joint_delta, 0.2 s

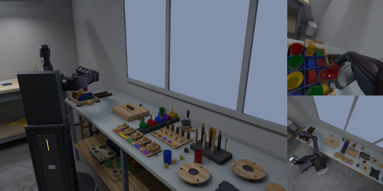R joints 87 23 -81 70 52 -78 62, 663 -99 184, -1 0 -100, 97 -24 -1, 40, tips 13 13 104, 21 65 105, 5 65 105, -8 35 47, -18 35 43. Torso joints 642. Base. Camera -1444 -608 732, 95 -4 -31, -5 -100 -2

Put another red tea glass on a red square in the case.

R485460498452489531485485t501515497i499492499m500493498r500500500l500500500 B500500500
